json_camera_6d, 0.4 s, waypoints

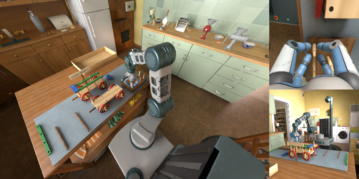R -25 -43 821, 0 62 78, -5 -78 62, 30, tips 0 -25 158, 25 0 157, 0 25 157, -24 0 157. Base. Camera 1490, 0 -62 -79
{"arm": {"position": [-0.025, -0.043, 0.821], "rotation": [-0.999, 0.042, -0.034, -0.054, -0.782, 0.621], "gripper": 0.030, "thumb": [0.000, -0.025, 0.158], "index": [0.025, 0.000, 0.157], "middle": [0.000, 0.025, 0.157], "ring": [-0.024, 0.000, 0.157]}, "base": [0.000, 0.000, 0.000]}

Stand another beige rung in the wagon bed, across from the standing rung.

{"arm": {"position": [-0.025, -0.038, 0.828], "rotation": [-0.999, 0.041, -0.035, -0.054, -0.784, 0.619], "gripper": 0.030, "thumb": [0.000, -0.024, 0.158], "index": [0.025, 0.000, 0.157], "middle": [0.000, 0.025, 0.157], "ring": [-0.025, 0.000, 0.157]}, "base": [0.000, 0.000, 0.000]}
